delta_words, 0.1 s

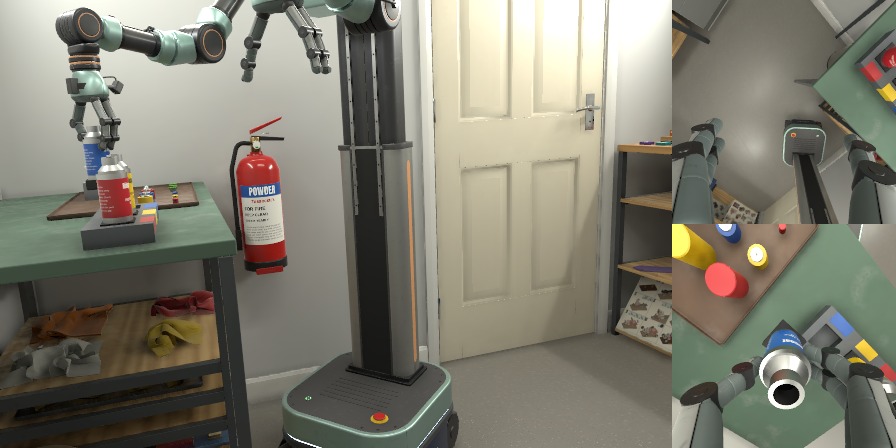R -512 28 1173, 0 100 0, 88 0 -47, 41, tips 0 -29 145, 12 28 146, -12 30 147. L -81 -77 900, 0 100 0, -84 0 55, 126, tips 0 75 145, 12 -74 147, -12 -74 147. Base. Camera 1058, -1 20 98, 100 6 0

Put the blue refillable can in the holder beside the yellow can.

R right 38 up 2 near 32 tipaway 0 close 15t500515496i500490498m500487497 L right 0 tipaway 0 B500500500
